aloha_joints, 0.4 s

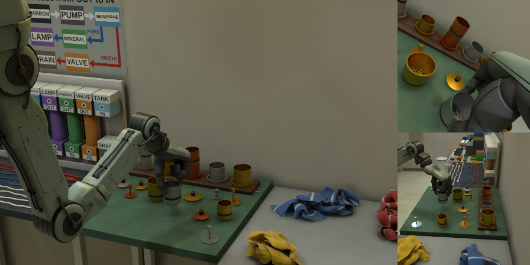R joints -1 7 113 1 -84 -2, 602 33 97, -1 0 -100, 100 5 -1, 31, tips 19 21 149, 19 89 150, 8 53 80, -13 49 71. Torso joints 672. Base. Camera -595 -1107 895, 71 61 -36, 64 -77 -4
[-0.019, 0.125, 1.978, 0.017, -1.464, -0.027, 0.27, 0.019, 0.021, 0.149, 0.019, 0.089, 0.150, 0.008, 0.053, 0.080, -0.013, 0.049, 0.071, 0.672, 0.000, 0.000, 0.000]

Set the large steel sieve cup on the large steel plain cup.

[-0.034, 0.370, 1.702, 0.007, -1.426, -0.015, 0.14, 0.020, 0.034, 0.147, 0.021, 0.076, 0.148, 0.008, 0.054, 0.076, -0.013, 0.051, 0.068, 0.672, 0.000, 0.000, 0.000]
